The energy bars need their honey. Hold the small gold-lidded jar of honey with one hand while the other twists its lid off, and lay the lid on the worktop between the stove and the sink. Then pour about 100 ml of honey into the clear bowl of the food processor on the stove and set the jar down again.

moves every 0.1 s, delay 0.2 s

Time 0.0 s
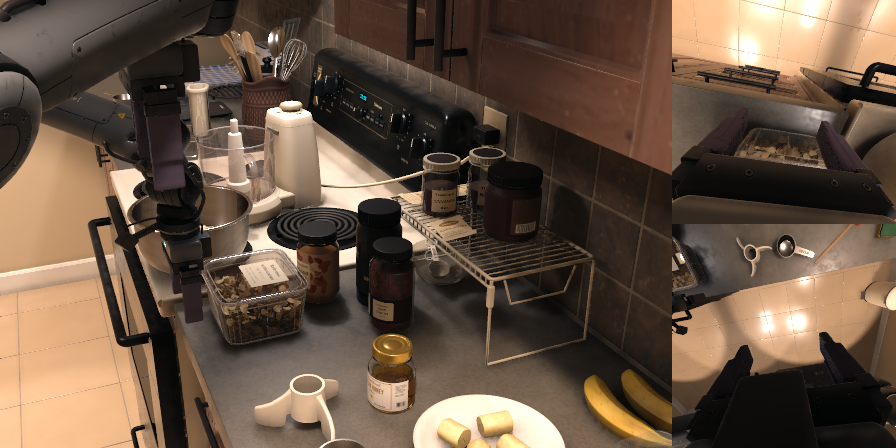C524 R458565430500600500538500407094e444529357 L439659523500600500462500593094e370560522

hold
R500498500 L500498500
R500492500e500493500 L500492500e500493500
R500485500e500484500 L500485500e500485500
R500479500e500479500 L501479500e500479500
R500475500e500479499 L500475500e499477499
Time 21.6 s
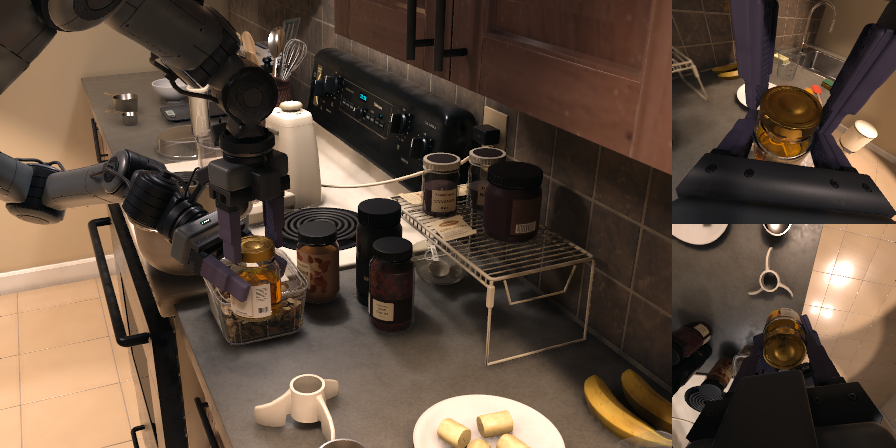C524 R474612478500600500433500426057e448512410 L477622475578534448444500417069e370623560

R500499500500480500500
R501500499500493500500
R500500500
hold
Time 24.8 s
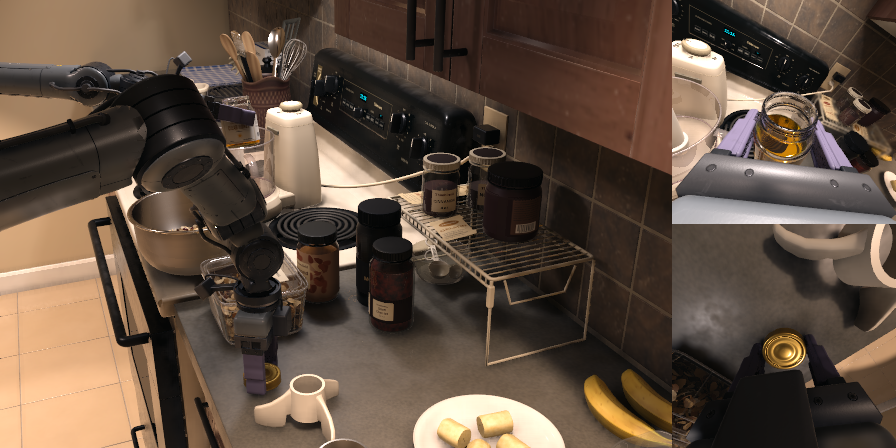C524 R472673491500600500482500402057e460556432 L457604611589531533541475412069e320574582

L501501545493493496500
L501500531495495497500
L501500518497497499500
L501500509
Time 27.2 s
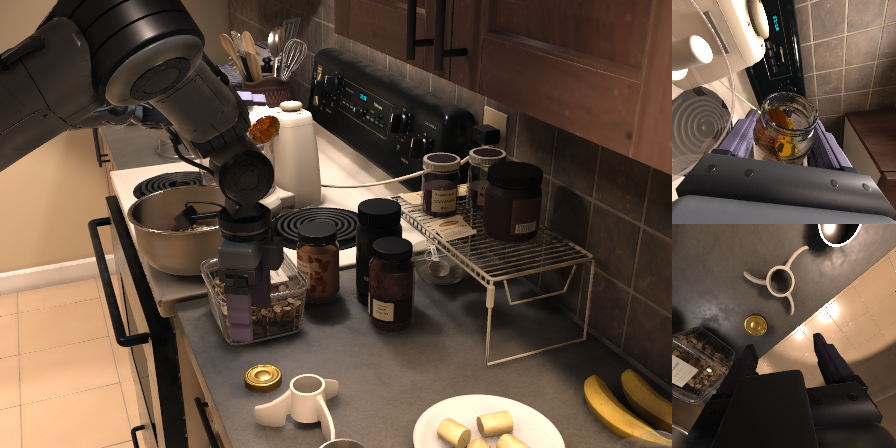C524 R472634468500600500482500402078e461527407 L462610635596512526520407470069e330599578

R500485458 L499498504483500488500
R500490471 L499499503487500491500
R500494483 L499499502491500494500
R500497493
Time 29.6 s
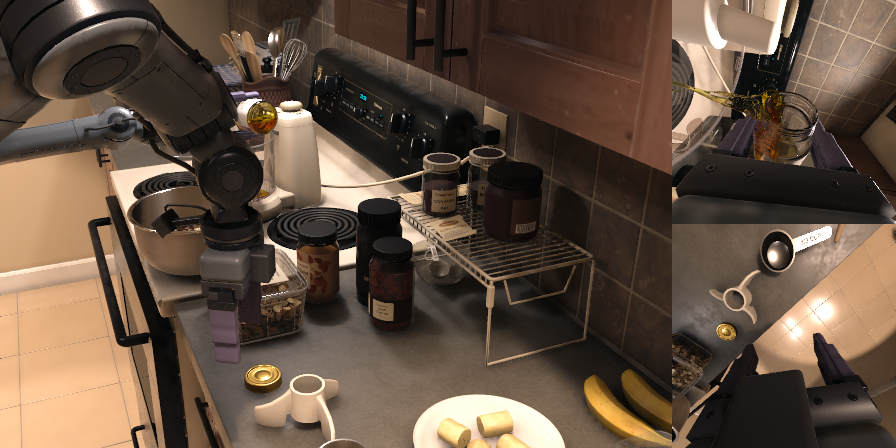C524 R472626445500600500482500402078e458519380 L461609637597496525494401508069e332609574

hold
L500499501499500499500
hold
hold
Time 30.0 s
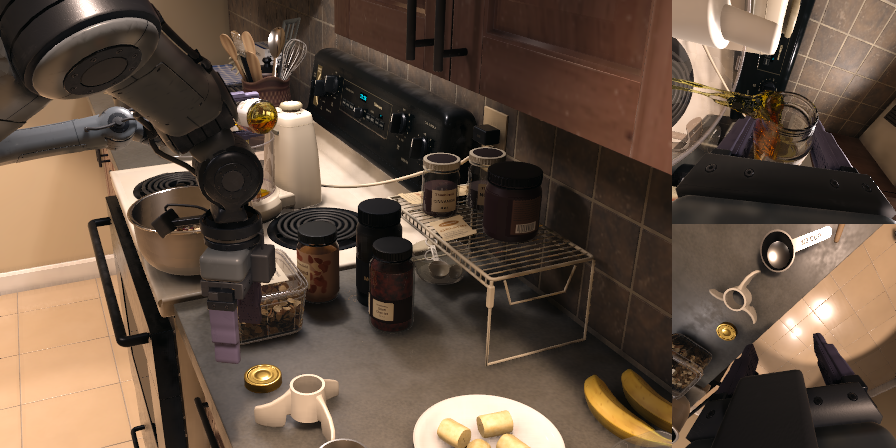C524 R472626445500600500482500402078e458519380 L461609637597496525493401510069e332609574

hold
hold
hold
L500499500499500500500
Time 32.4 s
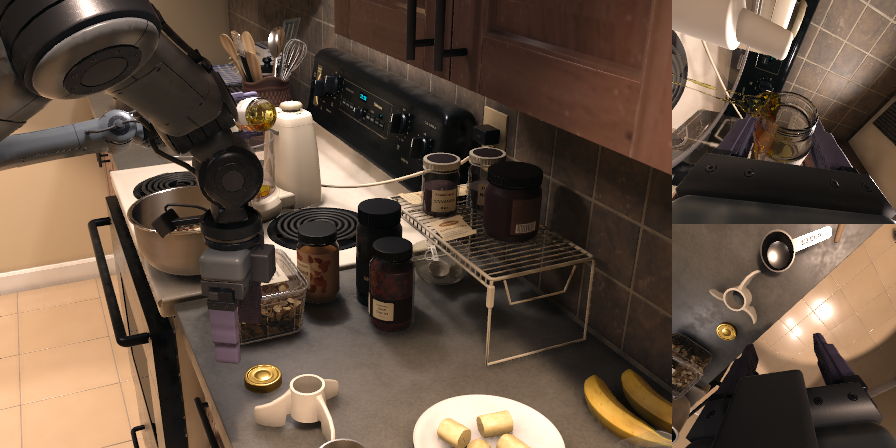C524 R472626445500600500482500402078e458519380 L460609638596493525488402517069e333611573

hold
L500498501499500499500
L500498501
hold
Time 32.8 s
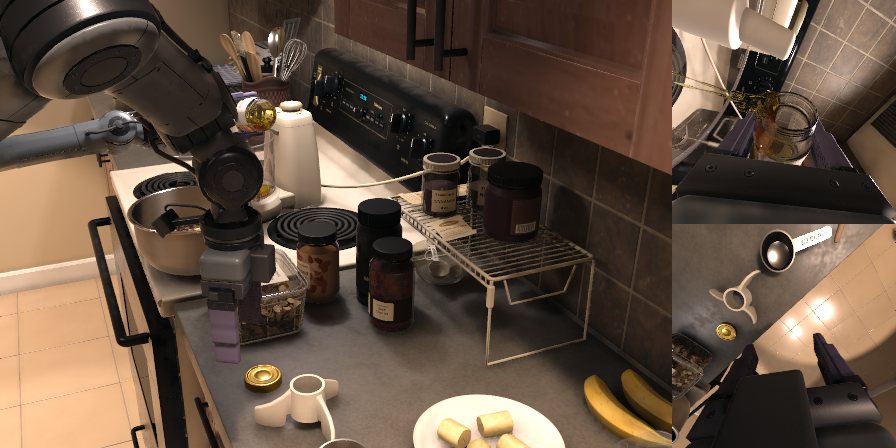C524 R472626445500600500482500402078e458519380 L460609638596492525487402518069e333611573

hold
L501500499503500503500
L502501497508500506500
L503501496515500510500
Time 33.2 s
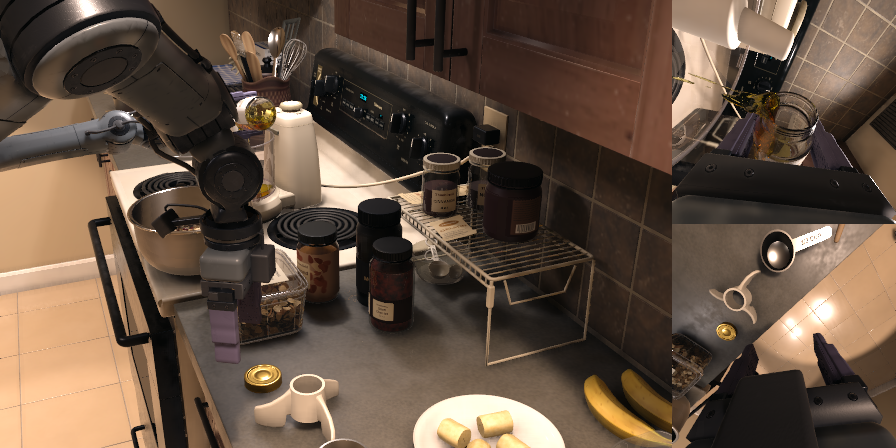C524 R472626445500600500482500402078e458519380 L460608638596492525487403519069e333612573

L504502496520500513500
L503501496522500514500
L503500497522500515500
L502499497522500515500
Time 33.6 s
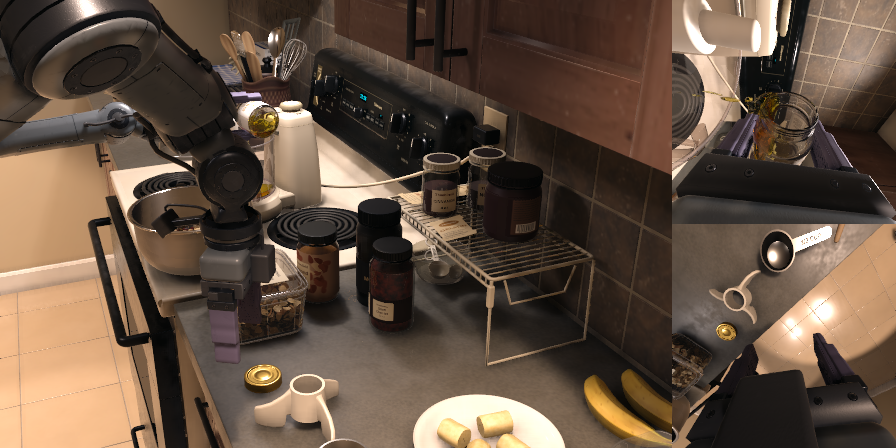C524 R472626445500600500482500402078e458519380 L461609636597503525504400494069e331606575

L501498498522500515500
L500497499522501515500
L500495501522501515500
L500495502522500514500
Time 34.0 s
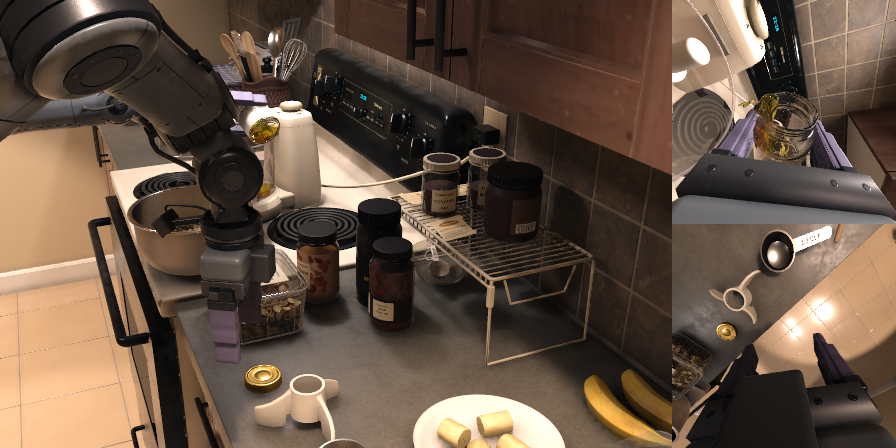C524 R472626445500600500482500402078e458519380 L462609635594517528527412461069e330597579

L499496502522500514500
L498498503520500513500
L498498503519500512500
L500499494518502512500
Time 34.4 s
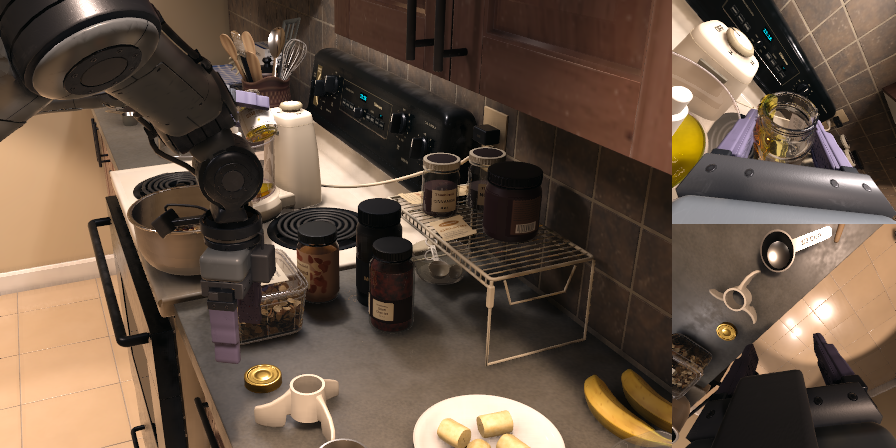C524 R472626445500600500482500402078e458519380 L462608636590527535544438435069e330590581

L503498483518503511500
L506498474518505510500
L509499466518507510500
L512499458517508509500
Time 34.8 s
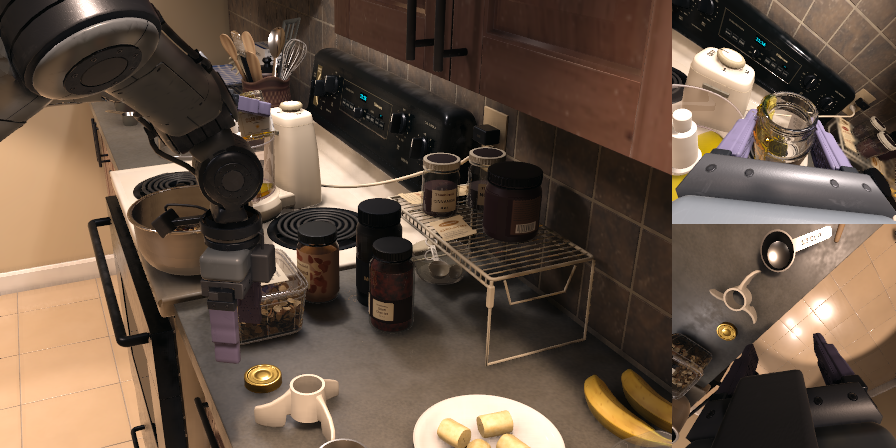C524 R472626445500600500482500402078e458519380 L462607632585532541551467420069e330587582

L514501452515510508500
L516502445511513505500
L519502438507515503500
L520503435503516501500
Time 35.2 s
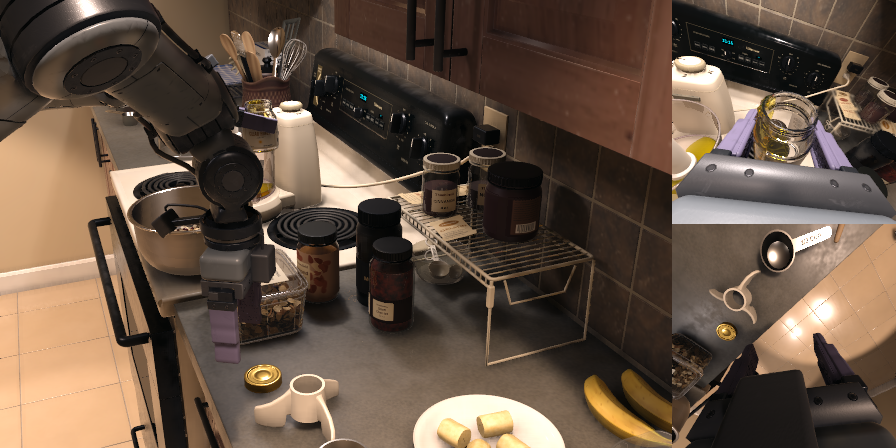C524 R472626445500600500482500402078e458519380 L468608612586534537541495409069e331587582

L521504433500517500500
L521505433500518500500
L521505434500517500500
L522507435500516500500
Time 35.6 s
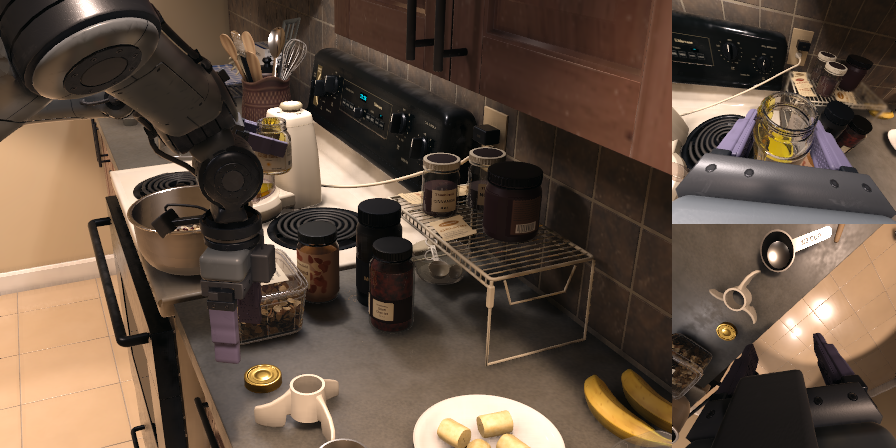C524 R472626445500600500482500402078e458519380 L477610583592535516518500402069e336592581

L523508435500516499500
L524510435499515500500
L524512437499514500500
L525513438500514500500
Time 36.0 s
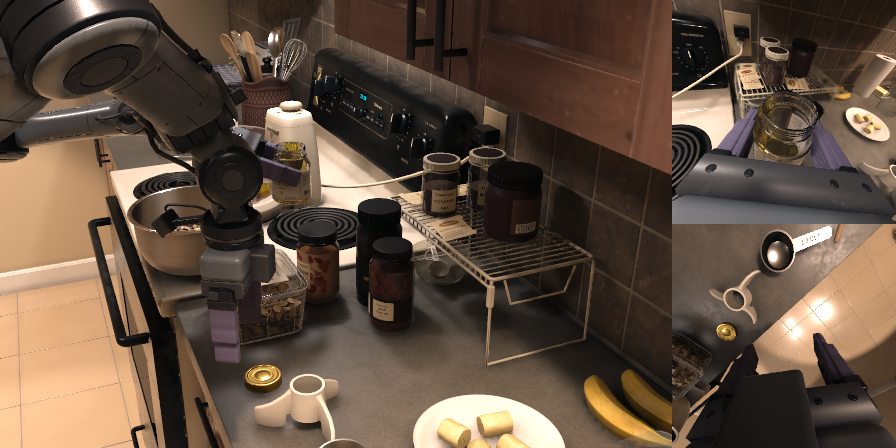C524 R472626445500600500482500402078e458519380 L487613554594534493493500400069e348601578

L526515439500513500500
L527515440500512500500
L527516440500512499500
L526517440500512500500
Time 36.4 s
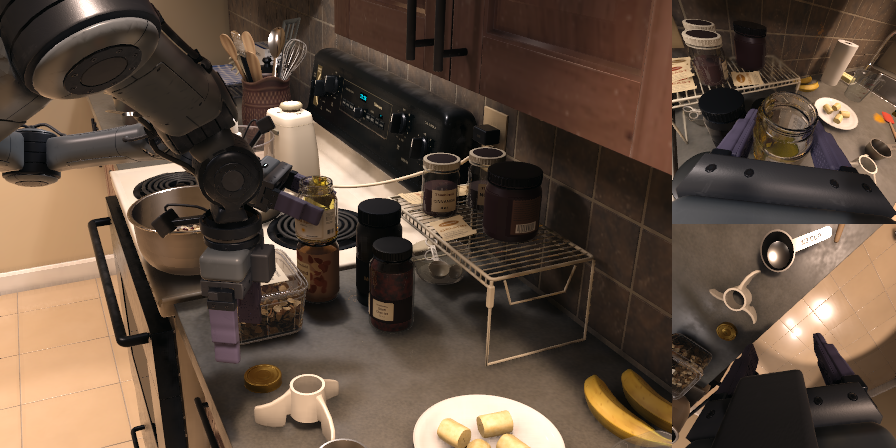C524 R472626445500600500482500402078e458519380 L499620527590535474473499404069e364610571

L526517441500512500500
L527517441500512500500
L526519443500512500500
L523524451500509500500
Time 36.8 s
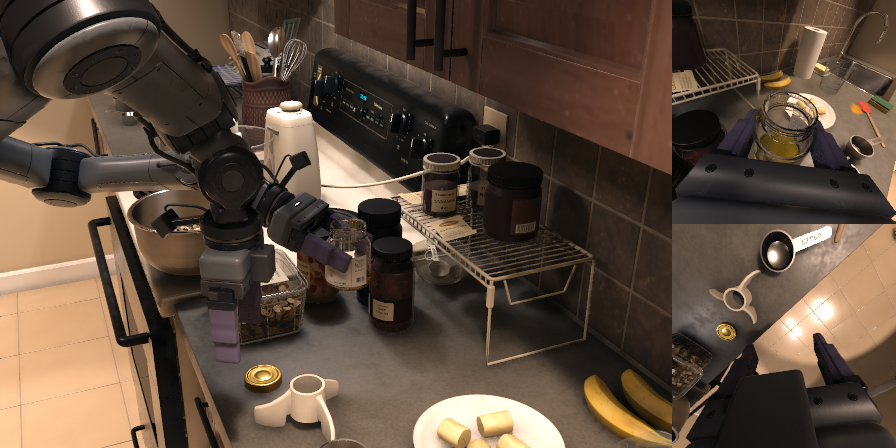C524 R472626445500600500482500402078e458519380 L510626504585534460457500410069e382615560

L519530462500507500500
L513538476500504500500
L509542487
L506542493500500500500
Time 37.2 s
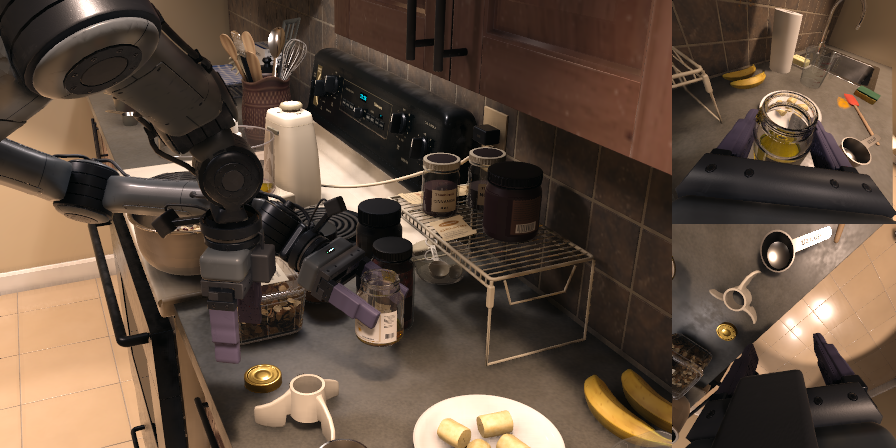C524 R472626445500600500482500402078e458519380 L521639480577534447443500418069e396616546

L505538496
L503528498
L501518500
L500513501
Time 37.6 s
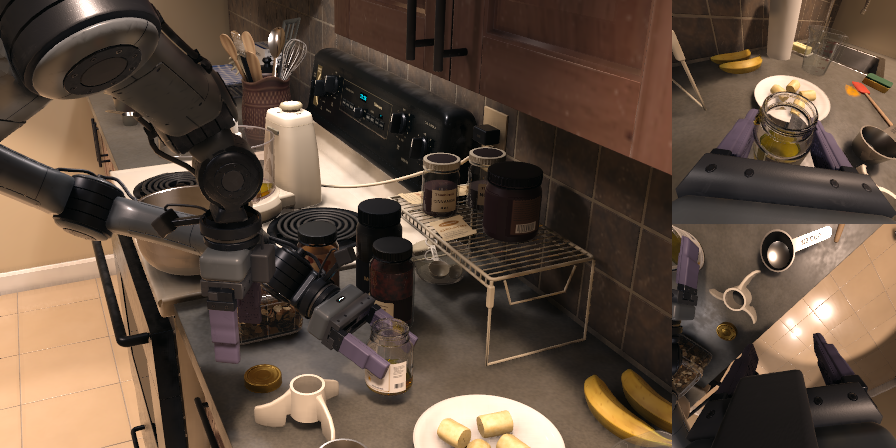C524 R472626445500600500482500402078e458519380 L524656477577534446443500418069e399620538

L501510500
L501505500
hold
hold
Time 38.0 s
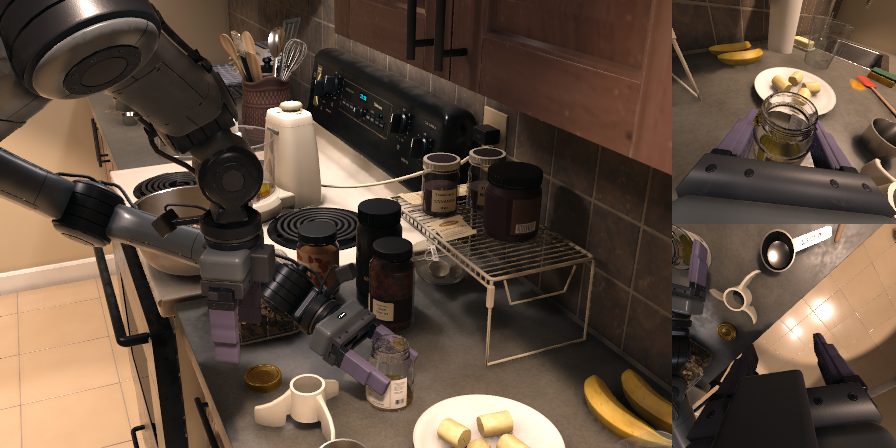C524 R472626445500600500482500402078e458519380 L524662477577534446443500418069e399622535

hold
L499501500500500500523
hold
hold
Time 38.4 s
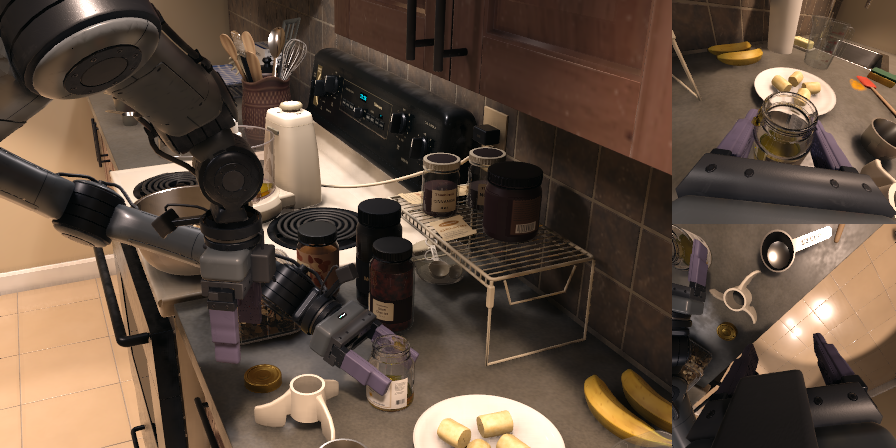C524 R472626445500600500482500402078e458519380 L524662477577534446443500418069e399622535

hold
L500500500
hold
L500499501
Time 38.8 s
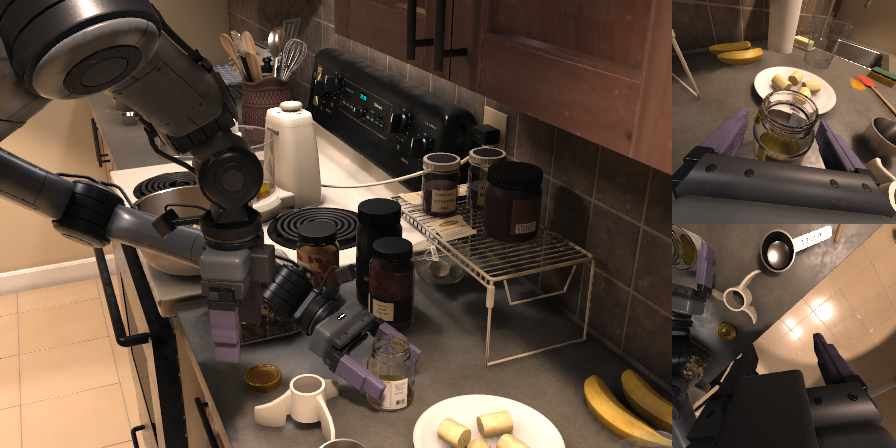C524 R472626445500600500482500402078e458519380 L524662477577534446443500418092e399622535

L495497504
L488493509e488505512
L479487516
L472479520
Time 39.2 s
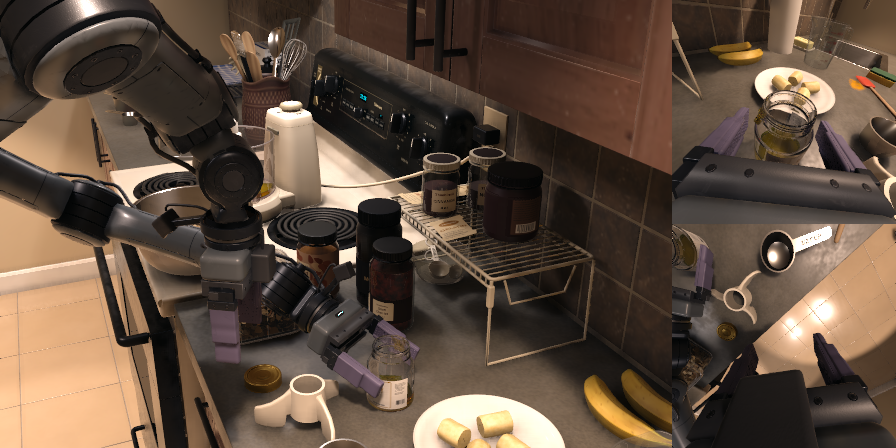C524 R472626445500600500482500402078e458519380 L523661478577534446443500418092e398622536

L471469521
L474460519
L478456516
L482457513
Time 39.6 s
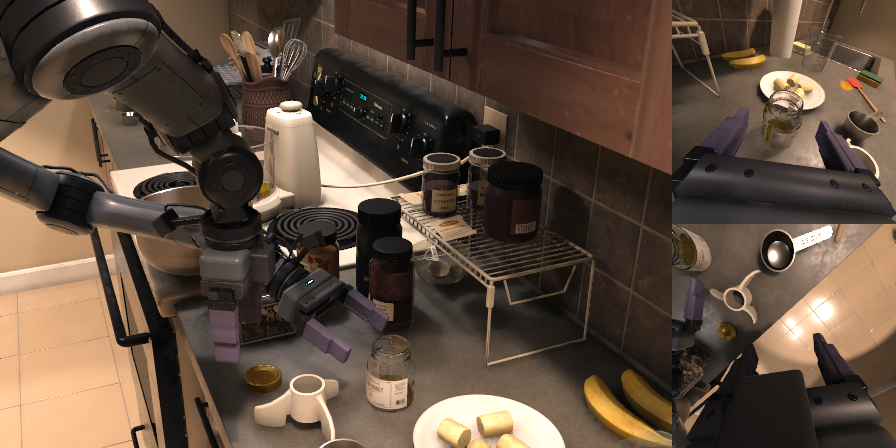C524 R472626445500600500482500402078e458519380 L511650486577534447443500418092e388623548

L487467509
L492480505
L497491502
L500497501
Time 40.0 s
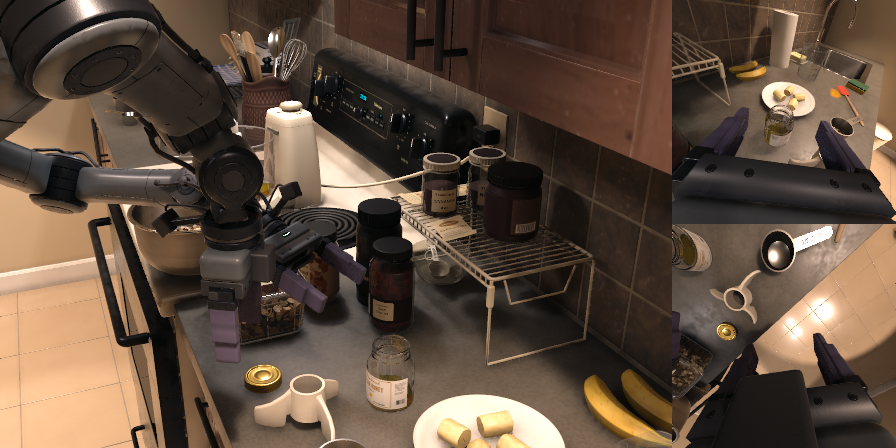C524 R472626445500600500482500402078e458519380 L503634491577534447443500418092e381617558

hold
hold
hold
hold
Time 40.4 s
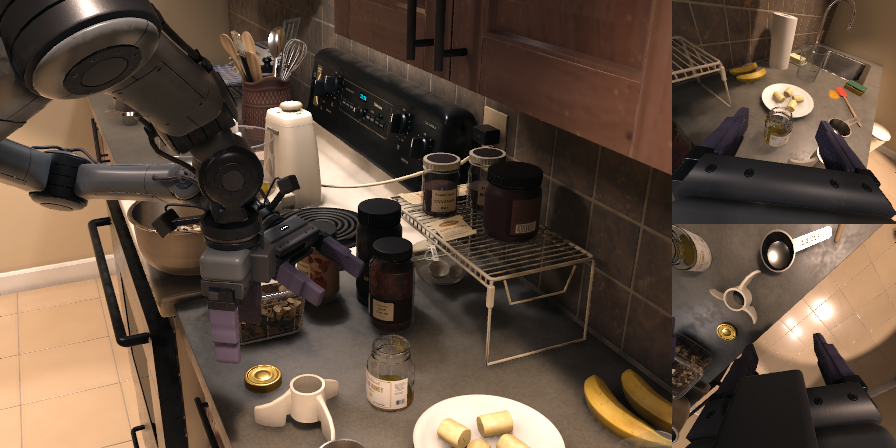C524 R472626445500600500482500402078e458519380 L503632492577534446443500418092e381616559

hold
hold
hold
hold
